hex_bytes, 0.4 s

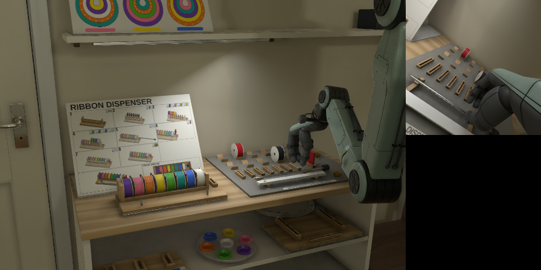R 325 473 1333, 0 100 0, -35 0 94, 16, tips 20 38 148, 31 73 150, 8 73 150, -13 49 79. Base. Camera 542, 0 28 96, 100 0 0

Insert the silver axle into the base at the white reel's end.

7F280E95F800800800F468028597F47F87D77FA7FF7E27F38038057EC800800800
